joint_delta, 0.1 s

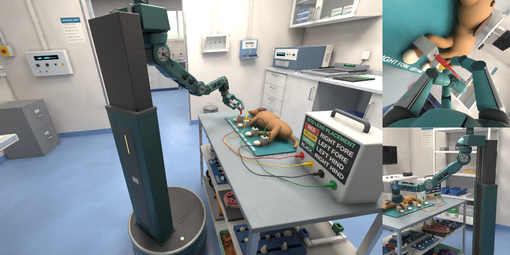R joints 9 46 52 -18 -96 85, 588 -243 100, -10 -84 -53, -6 -53 85, 30, tips 0 29 106, 17 10 152, -18 10 153. Torso joints 622. Base. Camera -553 -673 518, 72 55 -42, 59 -81 -5

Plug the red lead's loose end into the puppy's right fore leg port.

R500501499501500501499t500500501i500500500m500500500 B500500500
